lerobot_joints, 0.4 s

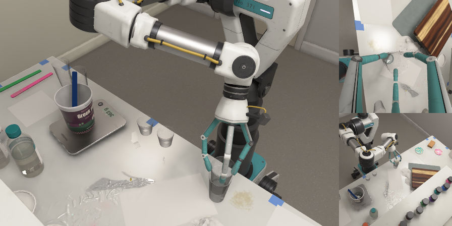R joints 103 5 -99 124 -115 78 -30, 360 153 124, 39 24 -89, 84 -48 24, 56, tips 0 -34 199, 30 17 200, -30 19 200. Torso joints 300. Camera 795 381 810, -51 -49 -71, -69 72 0
{"j1.pos": 103.2, "j2.pos": 5.4, "j3.pos": -98.8, "j4.pos": 124.0, "j5.pos": -115.1, "j6.pos": 78.2, "j7.pos": -30.2, "grip.pos": 32, "thumb_x.pos": 0.0, "thumb_y.pos": -33.6, "thumb_z.pos": 199.4, "index_x.pos": 29.8, "index_y.pos": 17.3, "index_z.pos": 199.9, "middle_x.pos": -30.4, "middle_y.pos": 18.5, "middle_z.pos": 199.7, "t1.pos": 300.1}

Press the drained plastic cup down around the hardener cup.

{"j1.pos": 103.1, "j2.pos": 5.5, "j3.pos": -98.9, "j4.pos": 124.1, "j5.pos": -115.2, "j6.pos": 78.1, "j7.pos": -30.2, "grip.pos": 36, "thumb_x.pos": 0.0, "thumb_y.pos": -36.1, "thumb_z.pos": 199.5, "index_x.pos": 32.9, "index_y.pos": 18.7, "index_z.pos": 199.9, "middle_x.pos": -33.8, "middle_y.pos": 20.0, "middle_z.pos": 199.8, "t1.pos": 300.0}
